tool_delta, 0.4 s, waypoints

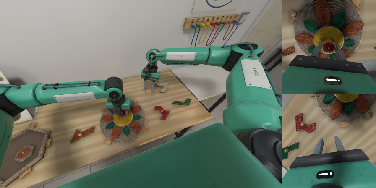R 48 445 430, -11 94 -33, -96 -1 30, 40. L -108 481 270, 0 100 0, 100 0 -4, 47. Base. Camera 1343, 0 75 66, 100 0 0

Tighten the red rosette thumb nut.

R500500500 L500500500499500394500 B500500500
